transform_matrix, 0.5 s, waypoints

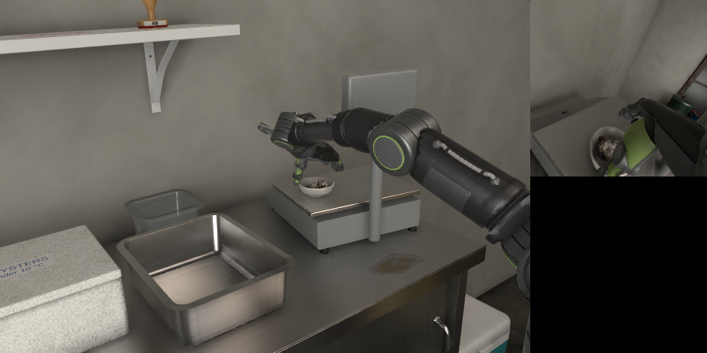R 437 -649 168, 12 -37 -92, -68 -70 19, 83, tips 15 -8 111, 25 98 110, 6 108 112, -11 102 110, -30 96 92. Camera 330 488 564, 19 -92 -34, -98 -19 -4
matrix: 0.719 -0.684 0.122 0.437 -0.606 -0.703 -0.373 -0.649 0.341 0.194 -0.920 0.168; gripper: 0.083; thumb: 0.015 -0.008 0.111; index: 0.025 0.098 0.110; middle: 0.006 0.108 0.112; ring: -0.011 0.102 0.110; little: -0.030 0.096 0.092

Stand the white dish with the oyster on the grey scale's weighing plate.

matrix: 0.718 -0.685 0.121 0.463 -0.607 -0.702 -0.373 -0.587 0.341 0.194 -0.920 0.209; thumb: 0.016 -0.017 0.107; index: 0.025 0.116 0.100; middle: 0.006 0.117 0.105; ring: -0.011 0.117 0.101; little: -0.033 0.109 0.082
